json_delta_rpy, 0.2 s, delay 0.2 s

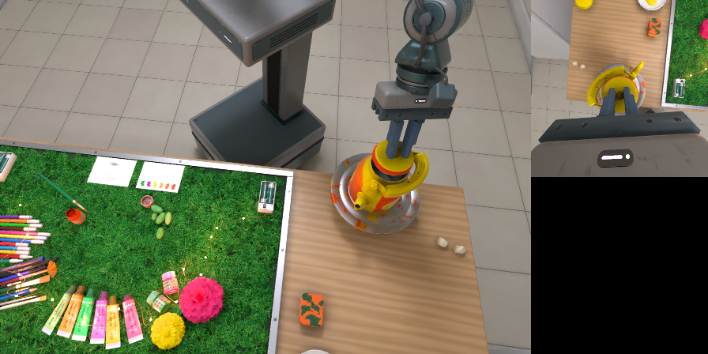R 142 647 223, 24 33 -91, 82 -58 1, 15. Camera 509 744 720, -27 -36 -89, -79 61 -1

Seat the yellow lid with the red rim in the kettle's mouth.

{"arm": {"position": {"x": -1.9, "y": 1.3, "z": -2.2}, "rotation": {"roll": -0.8, "pitch": 0.0, "yaw": 0.0}, "grip": 0.00}}
